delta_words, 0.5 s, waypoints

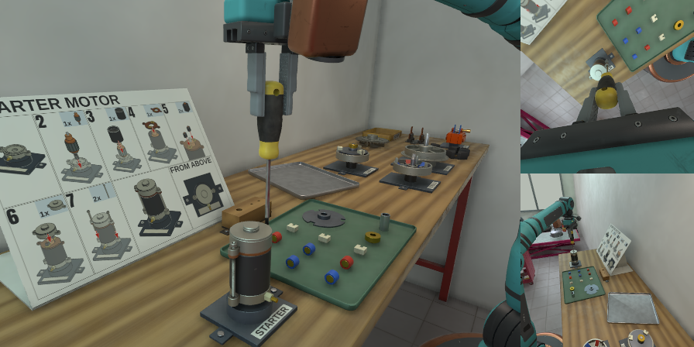R 15 50 460, 0 100 0, 87 0 49, 30. Camera 339, 1 29 96, 100 -3 0

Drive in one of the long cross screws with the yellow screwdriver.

R left 3 down 1 cw 69 close 7
